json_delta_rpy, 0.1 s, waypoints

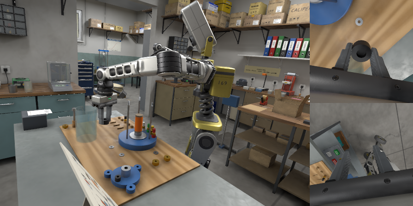R 400 -350 1151, 0 0 -100, -76 -65 0, 47. L 462 412 995, 0 0 -100, 26 97 0, 36. Base. Camera 109 1113 1301, 18 -95 -26, -97 -21 9

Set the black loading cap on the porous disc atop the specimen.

{"right": {"position": {"x": 0.1, "y": 0.4, "z": -0.1}, "rotation": {"roll": 0.0, "pitch": 0.0, "yaw": 0.5}}, "left": {"position": {"x": -10.3, "y": -9.0, "z": 24.7}, "rotation": {"roll": 0.0, "pitch": -0.1, "yaw": -9.5}, "grip": 0.24}}
